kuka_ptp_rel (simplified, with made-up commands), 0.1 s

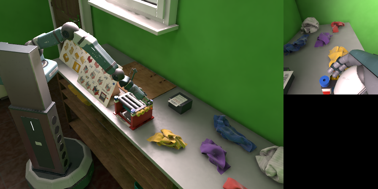R joints 98 55 80 -4 66, -6 -752 1018, 48 -51 -71, -81 -57 -14, 56, tips 15 11 124, 21 82 126, 4 83 125. Torso joints 747. Base. Camera -1137 -915 1890, 79 14 -59, 19 -98 2

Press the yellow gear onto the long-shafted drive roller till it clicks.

PTP_REL {A1 -0.04, A2 0.19, A3 -0.11, A4 -0.09, A5 0.02}
GRIP(55.7)
